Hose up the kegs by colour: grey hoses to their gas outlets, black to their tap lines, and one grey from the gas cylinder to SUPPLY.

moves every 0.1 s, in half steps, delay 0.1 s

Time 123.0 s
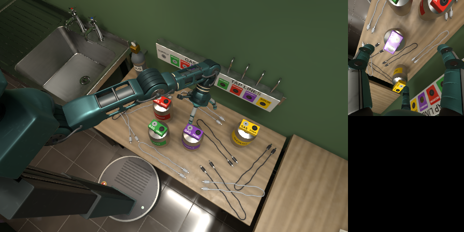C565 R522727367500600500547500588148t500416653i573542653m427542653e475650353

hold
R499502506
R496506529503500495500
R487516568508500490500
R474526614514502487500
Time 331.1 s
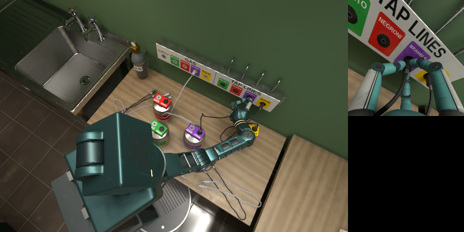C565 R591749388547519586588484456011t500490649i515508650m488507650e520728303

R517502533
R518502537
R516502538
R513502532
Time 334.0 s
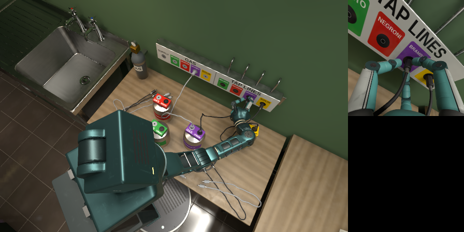C565 R591749387546519586588483456031t500478650i522513651m479512651e520728303

R483486467t500497501i500500501m498501501
R484472464
R484458462t500499501
R484446464
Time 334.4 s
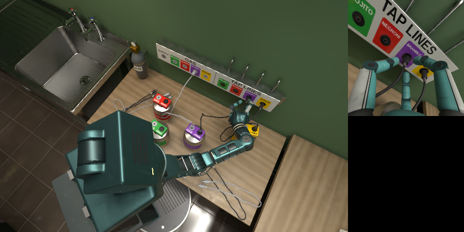C565 R588745380547519586588483456038t500473652i524514652m476514652e515732299

R484436473
R484424481
R485418485
R486430491
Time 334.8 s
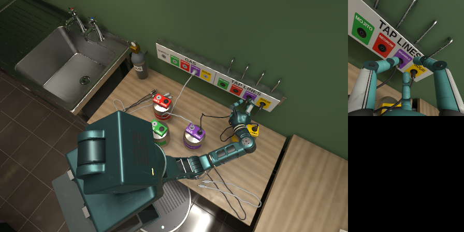C565 R584731375547519586588483456038t500473653i524514652m476514652e513734296

R491448494
R495472497
hold
R500498500
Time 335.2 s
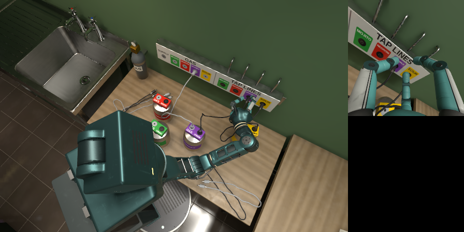C565 R582722373547519586588483456038t500473653i524514652m476514652e514734296

hold
R498502498499500496500t500498500i502501500m498501500
R491518487493498487500
R484538471485494475500
R473564448471488459500
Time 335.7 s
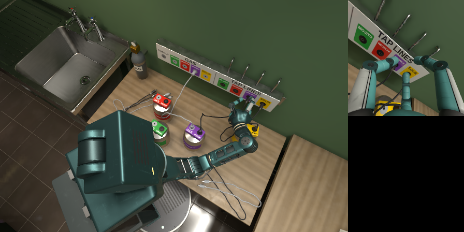C565 R581725371547519586587473459042t500471653i525515652m475515652e512735295

R464582432463484448500
R455594421456480446500
R454596417455478448500
R454594416454474454500
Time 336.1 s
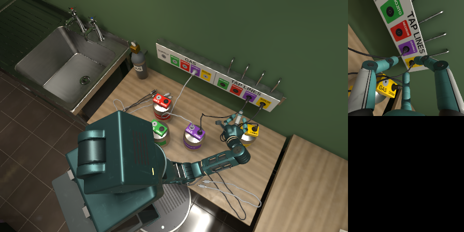C565 R574741358544525586576438479042t500471653i525515652m474515652e504739290

R456594415453472459500
R456594415454470463500
R458594413454468467500
R457590411453464471500
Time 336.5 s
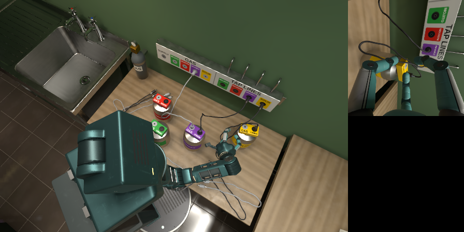C565 R564761340537541584555418516042t500471653i525515652m474515652e492743285

R455588411450460476500
R457586411449456482500
R457584409449454488500
R458580405449450498500
